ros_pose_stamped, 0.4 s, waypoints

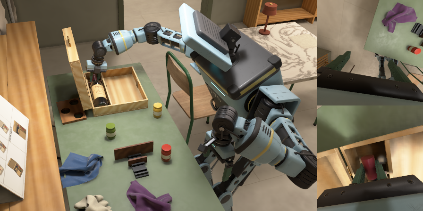R 546 -629 40, 20 -6 -98, -97 15 -20, 28. L 400 380 284, 0 0 -100, 0 -100 0, 110. Base. Camera 958 1020 1192, -35 -70 -62, -90 43 3
right_pose: {position: {x: 0.5457, y: -0.6290, z: 0.0396}, orientation: {x: -0.646, y: 0.757, z: -0.088, w: 0.056}}
right_gripper: {position: 0.0277}
left_pose: {position: {x: 0.4004, y: 0.3804, z: 0.2840}, orientation: {x: 1.000, y: 0.000, z: 0.001, w: 0.001}}
left_gripper: {position: 0.1100}
base: {forward: 0.0000, left: 0.0000, turn_left: 0.000}

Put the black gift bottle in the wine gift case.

right_pose: {position: {x: 0.5452, y: -0.6276, z: 0.0376}, orientation: {x: -0.650, y: 0.753, z: -0.091, w: 0.050}}
right_gripper: {position: 0.0003}
left_pose: {position: {x: 0.4003, y: 0.3811, z: 0.2838}, orientation: {x: 1.000, y: 0.000, z: 0.001, w: 0.001}}
